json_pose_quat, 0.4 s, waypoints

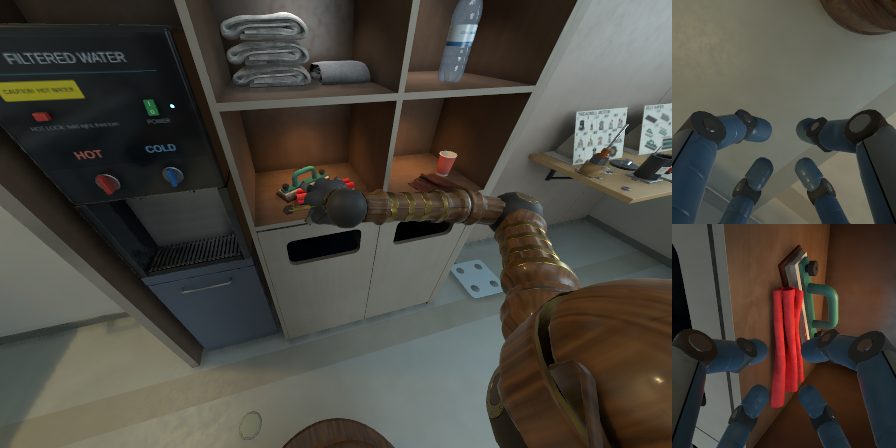R 700 -155 1023, 87 -1 -49, 34 -71 61, 50, tips 0 -35 179, 35 0 179, 0 35 179, -35 0 178. L -8 593 776, 0 0 -100, 0 -100 0, 40, tips 0 30 179, 30 0 179, 0 -29 179, -30 0 179. Base. Head -17 40. Camera 116 -24 1425, 73 -23 -65, -30 -95 0
{"right": {"position": [0.700, -0.155, 1.023], "rotation": [0.195, 0.800, 0.325, 0.465], "gripper": 0.050, "thumb": [0.000, -0.035, 0.179], "index": [0.035, 0.000, 0.179], "middle": [0.000, 0.035, 0.179], "ring": [-0.035, 0.000, 0.178]}, "left": {"position": [-0.008, 0.593, 0.776], "rotation": [0.001, 1.000, -0.002, 0.001], "gripper": 0.040, "thumb": [0.000, 0.030, 0.179], "index": [0.030, 0.000, 0.179], "middle": [0.000, -0.029, 0.179], "ring": [-0.030, 0.000, 0.179]}, "base": [0.000, 0.000, 0.000], "head": [-0.302, 0.699]}

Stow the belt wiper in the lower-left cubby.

{"right": {"position": [0.673, -0.154, 1.022], "rotation": [0.192, 0.802, 0.331, 0.459], "index": [0.036, 0.000, 0.180]}, "left": {"gripper": 0.039, "middle": [0.000, -0.030, 0.179]}, "head": [-0.299, 0.707]}
